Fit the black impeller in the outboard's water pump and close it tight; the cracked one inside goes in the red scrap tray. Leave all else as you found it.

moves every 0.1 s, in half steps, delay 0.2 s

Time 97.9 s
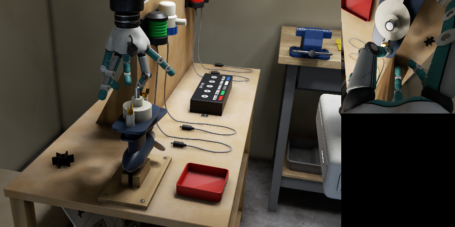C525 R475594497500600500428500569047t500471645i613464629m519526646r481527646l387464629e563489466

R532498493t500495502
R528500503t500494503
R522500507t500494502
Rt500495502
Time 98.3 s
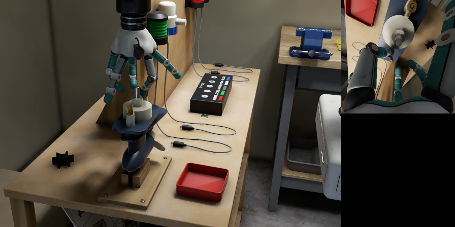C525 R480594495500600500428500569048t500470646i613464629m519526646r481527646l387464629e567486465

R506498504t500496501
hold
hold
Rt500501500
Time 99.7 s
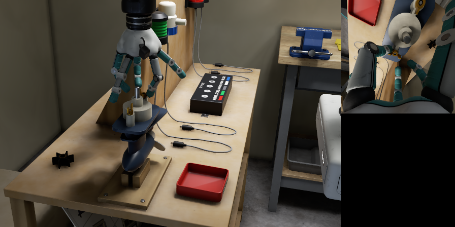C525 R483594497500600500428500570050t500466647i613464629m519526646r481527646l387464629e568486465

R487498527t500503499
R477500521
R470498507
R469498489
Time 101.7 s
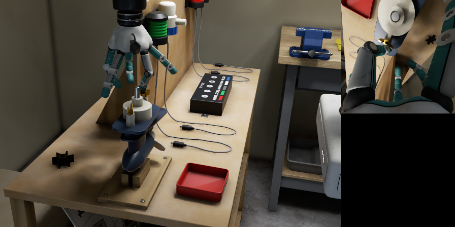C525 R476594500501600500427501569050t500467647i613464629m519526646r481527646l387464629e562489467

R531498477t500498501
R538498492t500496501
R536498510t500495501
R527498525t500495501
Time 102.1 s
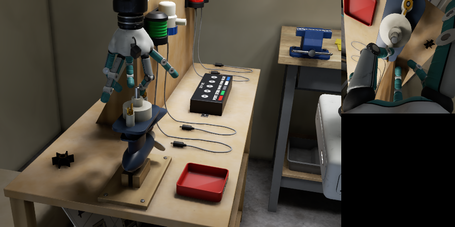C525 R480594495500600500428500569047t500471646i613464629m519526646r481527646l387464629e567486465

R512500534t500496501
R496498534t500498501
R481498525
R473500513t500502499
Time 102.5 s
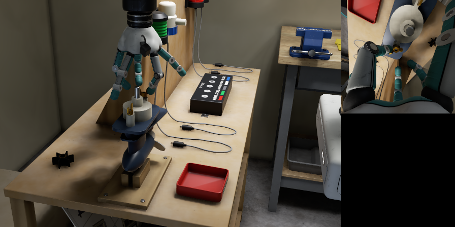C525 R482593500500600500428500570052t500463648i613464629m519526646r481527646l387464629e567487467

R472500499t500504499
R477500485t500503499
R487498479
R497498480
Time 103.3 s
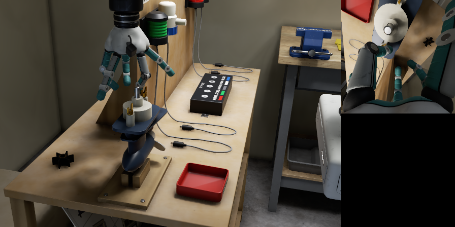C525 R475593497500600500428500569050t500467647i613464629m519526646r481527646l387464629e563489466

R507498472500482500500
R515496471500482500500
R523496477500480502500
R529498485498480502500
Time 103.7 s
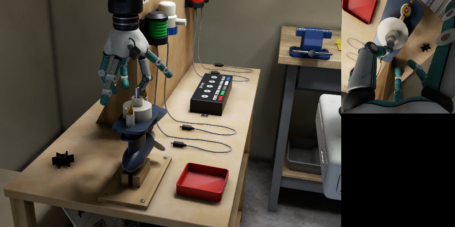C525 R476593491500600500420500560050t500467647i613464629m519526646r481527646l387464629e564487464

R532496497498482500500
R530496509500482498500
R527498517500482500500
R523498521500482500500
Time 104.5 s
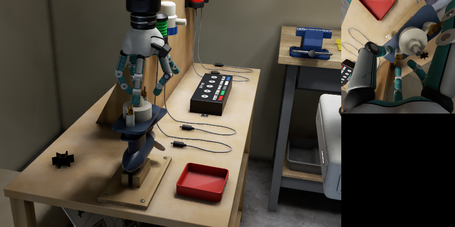C525 R485593492500600500408500540050t500467647i613464629m519526646r481527646l387464629e571484463

hold
hold
hold
R502498502
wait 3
R502504500500484500500t500503500m498497500r502497500
R502510502500472500500t500505500m497496500r502496500
R504510502500480500500r503496500
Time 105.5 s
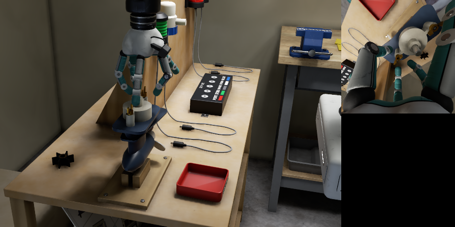C525 R485593492500600500408500538049t500467647i613464629m519526646r481527646l387464629e571484463

R504506502t500505500m497496500r503496500
R502500500t500505500m497496500r503496500
Rt500505500m497496500r503496500
Rt500505500m497496500r503496500
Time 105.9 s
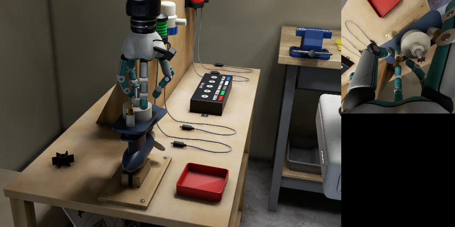C525 R485595493500600500404500527039t500473647i613464629m516522647r484522647l387464629e570485463

Rt500505500m497496500r503496500
Rt500505500m497496500r503496500
Rt500505500m497496500r503496500
Rt500505500m497496500r503496500
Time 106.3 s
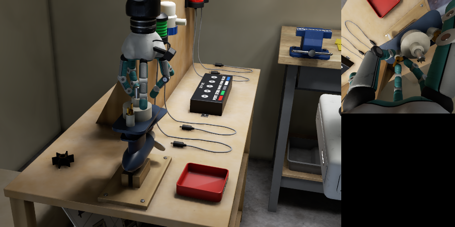C525 R485595492500600500404500527027t500479647i613464629m513518647r487518647l387464629e570484463

Rt500505500m497496500r503496500
Rt500505500m497495500r503495500
Rt500505500m497495500r503495500
Rt500505500m497495500r503495500
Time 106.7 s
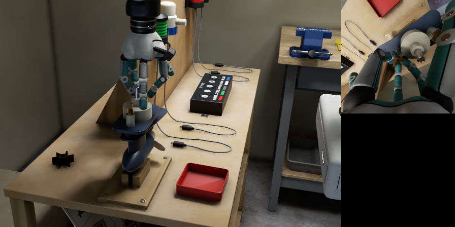C525 R485595492500600500404500527016t500485647i613464629m509513647r490514647l387464629e570484463

Rt500500499r501499499
Rt500504497i498500502m498497497r503496497l502500502
Ri495501504l505501504
Ri494502505m498498497l506502505
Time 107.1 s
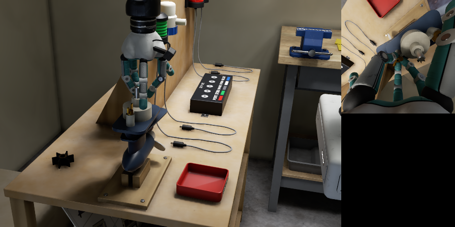C525 R485595492500600500404500527011t500487647i613464629m508510648r491512648l387464629e570484463

Ri494502505l506502505
Ri494502504l505502504
R502496502i495501504l505501504
R502486502i495501504l505502504
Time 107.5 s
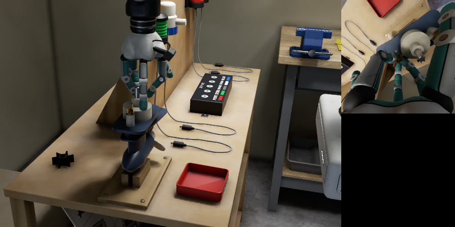C525 R485595492500600500404500527010t500487646i607465634m508510646r492511647l393465634e570484463

R500472500500498500500
R482462501500492500500
R458464504500484500500
R431478513500474500500
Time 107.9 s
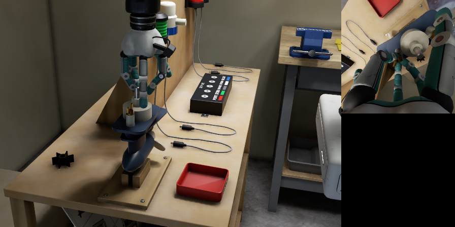C525 R484591492500600500403500526010t500487646i602467638m508510646r492511647l398467638e571484463

R411492522500468500500
R411508530500464500500
R423518533500464500500
R438524537500464502500
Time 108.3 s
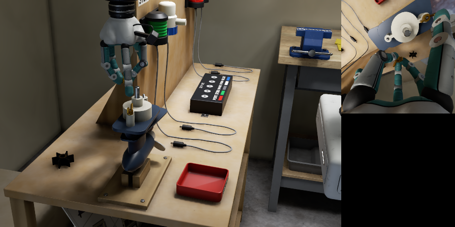C525 R467587496501600500400501505010t500487646i601467639m508510646r492511647l399467638e557493467

R448528538500462502500
R456534538500462502500
R460538538500464502500
R466540538500464502500
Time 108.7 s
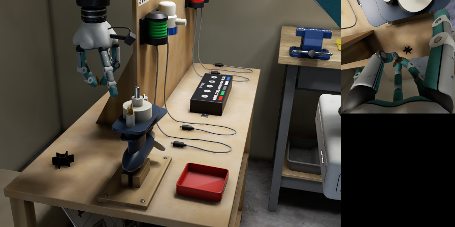C525 R453594504501600500403501476010t500487646i601467639m508510646r492511647l399467638e545505472

R472542535500464502500
R476546535500462502500
R478550535500462500500m498498499r501495497l501500500
R479556533500464500500
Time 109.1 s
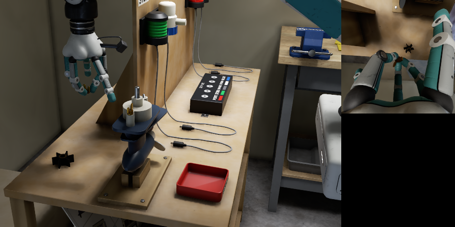C525 R445603512500600500413500450010t500487646i601467639m508510646r492511647l399467638e537517477

R481562533500464502500
R485570533500464502500
R487578529500464502500r503497498
R491586522502464502500
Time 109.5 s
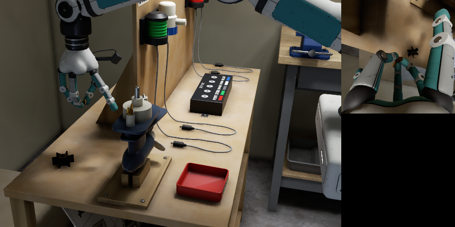C525 R441617519501600499431500427010t500487646i601467639m508510647r491511646l400468639e531531482

R495588518502468502500
R499572512500478500500
R502550506500486500500
R502530502500490502500
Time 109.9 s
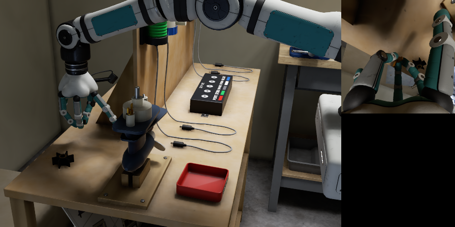C525 R438636524500600500452500412010t500487646i601467639m508510647r492511647l400468639e528545485

R502518500500494502500
R502508500
hold
hold
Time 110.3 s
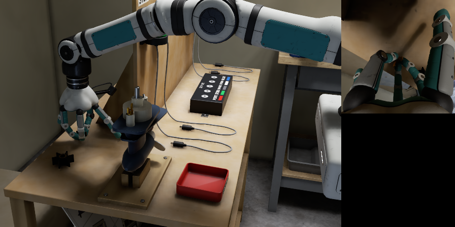C525 R438643524500600500458500409010t500487646i601467639m508510647r492511647l400468639e527548486

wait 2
R504502500
R504506500
R502510500
R502512500
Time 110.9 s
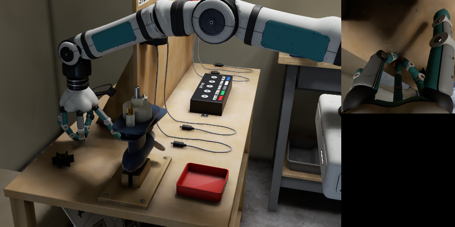C525 R438643524500600500457500410010t500487646i601467639m508510647r492511647l400468639e527548486

R502510500
R502508500r501496499
hold
hold
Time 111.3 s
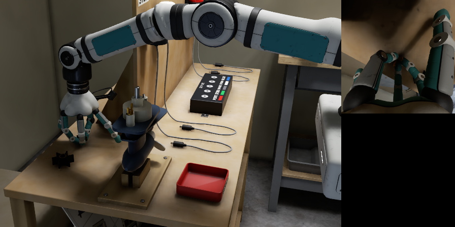C525 R438646524500600500457500410010t500487646i601467639m508510647r492511647l400468639e527550486

hold
Rt500503498m498499499r501497498
Rt500501500m499500500r500499500
Rt500499500m500501500r500501500
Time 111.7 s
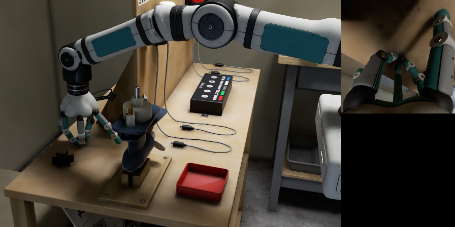C525 R438646524500600500457500410010t500487646i601467639m508510647r492511647l400468639e527550486

Rm501501500r499501500
Rt500499500
Rm501501500r499501500
Rt500497500m502503500r497503500
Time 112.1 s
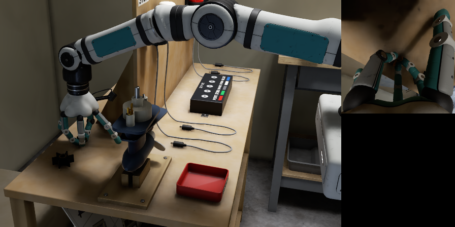C525 R438646524500600500457500410012t500486647i601467639m508511647r491511647l400468639e527551486

Rt500492500i504499497m504506500r495507500l496499497
Rt500487499i508498494m506508500r494509500l492497495
Rt500486499i509497493m507509500r494509500l492497494
Rt500488500i508498494m507510500r494509500l493497494
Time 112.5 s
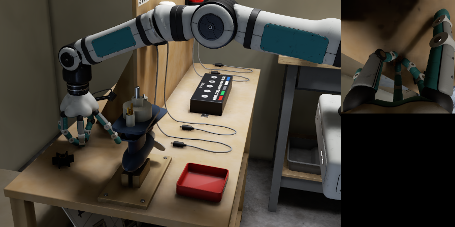C525 R438646524500600500457500410021t500481647i602466638m511514647r488515647l398467637e527551486

Ri505499496m506508500r495507500l496499496
Rm504506500
Ri502499498r498503500l494498495
R504494500
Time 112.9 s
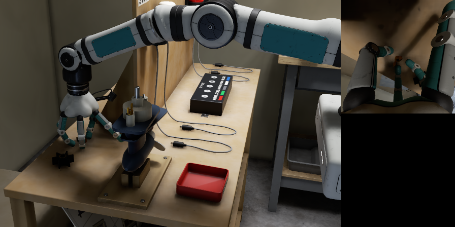C525 R438646524500600500457500410046t500468646i611464631m518525646r482525647l393465634e527551486

R504476500
R502454500
R504428498500508500500
R506408492500516500500
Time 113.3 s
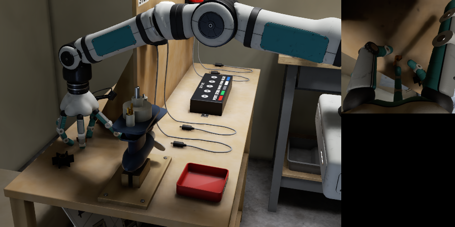C525 R438643524500600500457500410050t500467647i613463629m519527647r480527647l389464631e527547486

R509396486500520500500
R515396477500524498500
R519400467500528500500
R522406457500530500500
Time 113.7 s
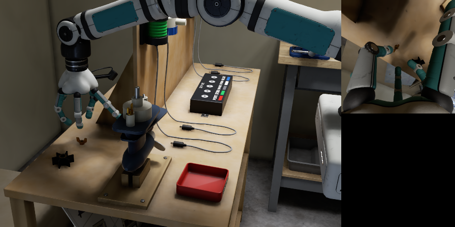C525 R439623522500600500446500416050t500467647i613463629m519527647r480527647l389464631e531532483

R528412449500532500500
R531420443498536498500
R535430434498536498500
R537440428500536500500
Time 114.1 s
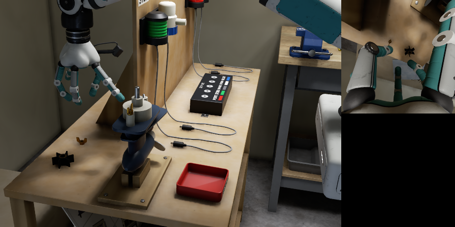C525 R444603512499600501428500431050t500467647i613463629m519527647r480527647l389464631e539514476

R541446422500536500500
R544454418498534498500
R546464414498530498500
R546472412500528500500
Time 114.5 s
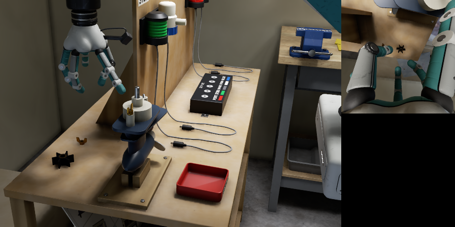C525 R452591495500600500411500454050t500467647i613463629m519527647r480527647l389464631e549499467

R546482414500524500500
R542490420498518500500
R533500440498514498500
R522504461498510498500
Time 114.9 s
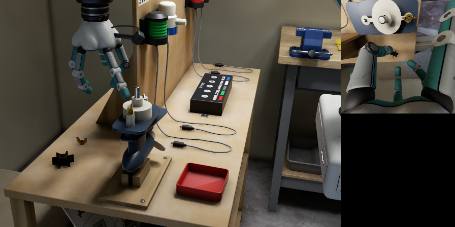C525 R462586476499600501404500472050t500467647i613463629m519527647r480527647l389464631e559490458

R513508479
R508506490500502500500
hold
hold
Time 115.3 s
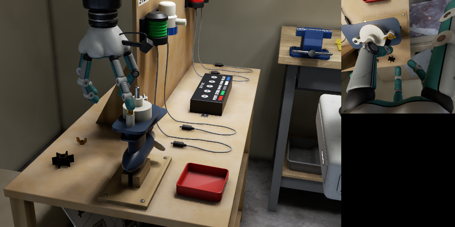C525 R466587468500600500402500478050t500467647i613463629m519527647r480527647l389464631e561489456

hold
hold
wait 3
R504508502
R504516502
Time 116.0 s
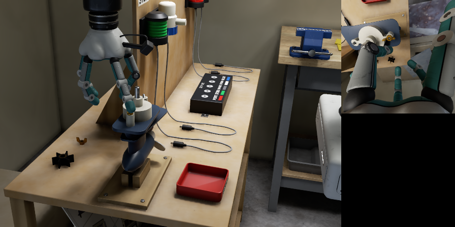C525 R466587468500600500402500479050t500467647i613463629m519527647r480527647l389464631e561489456

R502524502
R502528500
R504524500
R504514500
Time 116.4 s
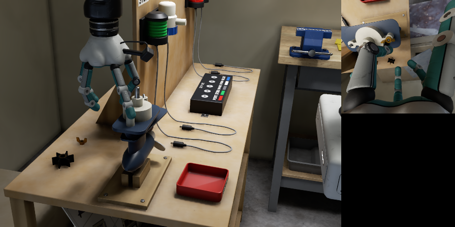C525 R466593468500600500402500479050t500467647i613463629m519527647r480527647l389464631e559490456

R504504494
R503500486
R509498482
R517498481
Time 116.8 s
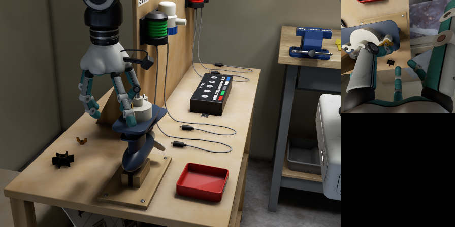C525 R467595466500600500402500479050t500467647i613463629m519527647r480527647l389464631e559490456

R529498485
R538500496t500497501
R537498514t500496501
R525498531t500495502
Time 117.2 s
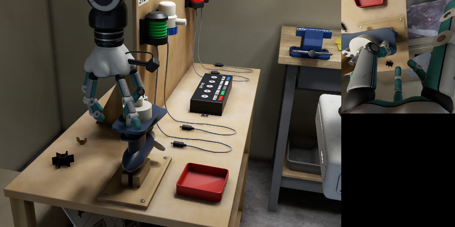C525 R471595463500600500402500478048t500470646i613463629m519527647r480527647l389464631e563487455

R506498538t500495502
R488500535t500495501
R473500523t500497501
R466498508
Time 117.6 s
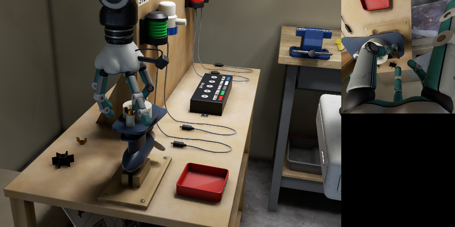C525 R473595469500600500402500479052t500464647i613463629m519527647r480527647l389464631e563487457

R471496487t500503499
R483496471t500505499
R500498464t500507498
R518498459t500506498
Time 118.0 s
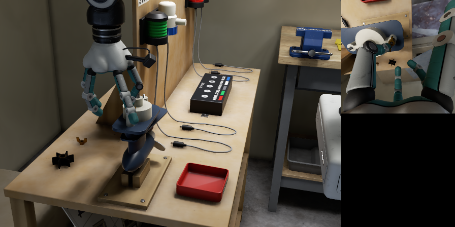C525 R466594469500600501402500478053t500462648i613463629m519527647r480527647l389464631e559490457

R533498473t500503499
R540500490
R535500510t500497501
R523498523t500496502
